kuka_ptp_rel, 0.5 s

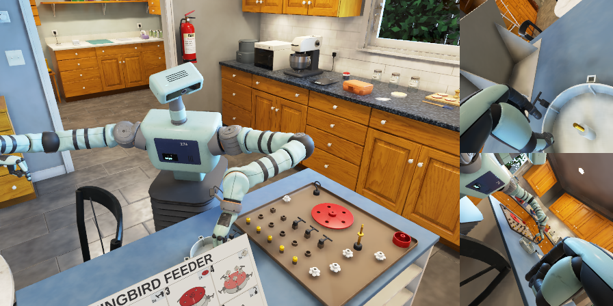R joints 57 83 -15 65 -87 135 56, 480 -411 201, 0 43 -91, -1 91 43, 0, tips 18 37 67, 15 40 105, 5 37 63. L joints 93 87 -77 114 89 -64 65, 566 272 79, 1 0 -100, -99 17 -1, 14, tips 12 -21 104, 13 -58 106, 6 -36 62. Torso joints 157. Base. Camera 1254 429 752, -88 -16 -45, -18 98 -1

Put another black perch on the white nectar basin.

L: PTP_REL {A1 3.01, A2 -0.52, A3 -2.18, A4 6.19, A5 -2.46, A6 -16.72, A7 31.96}
L: GRIP(13.7)
